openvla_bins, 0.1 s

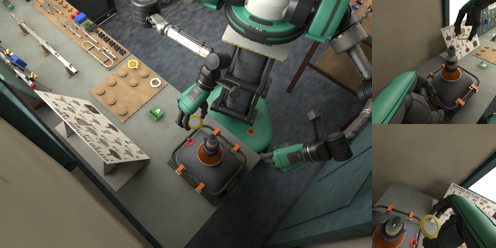R 28 -10 936, 7 53 84, -82 51 -25, 48, tips 15 15 125, 24 78 126, 6 78 125, -10 40 64, -21 39 58. L 275 91 944, -20 1 98, 89 -41 19, 21, tips 15 -21 125, 15 -72 125, 6 -43 74, -10 -40 66, -21 -39 60. Base. Camera 1152, 0 -44 -90

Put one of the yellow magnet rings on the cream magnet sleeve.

139 136 124 128 128 127 121 128 128 128 128 128 128 128 128 128 128 128 128 128 128 128 128 128 128 128 128 128 57 128 128 128 128 128 128 128 128 128 128 128 128 128 128 128 128 128 128
